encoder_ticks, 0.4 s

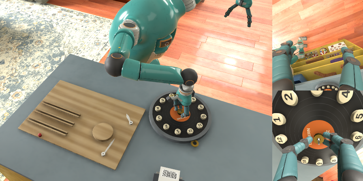R joints 120 82 -89 103 -77 82 71, 518 -289 46, 0 0 -100, -90 43 0, 26, tips 0 -22 145, 12 22 146, -12 21 146. L joints 137 112 -84 119 -65 105 38, 370 382 186, 0 0 -100, 100 -2 0, 126, tips 0 75 145, 12 -74 147, -12 -74 146. Torso joints 373. Base. Camera 870 -916 986, -48 45 -75, 69 73 0
3410,2986,1032,3218,1172,2984,2851,26,0,-22,145,12,22,146,-12,21,146,3612,3321,1094,3406,1311,3244,2486,126,0,75,145,12,-74,147,-12,-74,146,373,0,0,2048

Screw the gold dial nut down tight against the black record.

3387,2982,1063,3218,1166,2997,2264,26,0,-22,145,12,22,146,-12,21,146,3611,3322,1094,3406,1311,3244,2486,126,0,75,145,12,-73,146,-12,-74,146,373,0,0,2048
